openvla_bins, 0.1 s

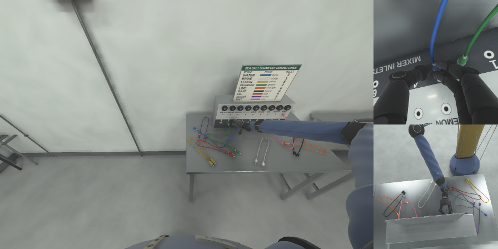R 476 -7 1194, 2 -9 100, -94 -34 -1, 3, tips 0 -18 177, 15 10 176, -15 5 176. Base. Camera 1749, 0 -73 -68

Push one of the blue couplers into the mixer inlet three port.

128 127 128 128 128 128 0 128 128 128 128 128 128 128 128 128 128 128 128
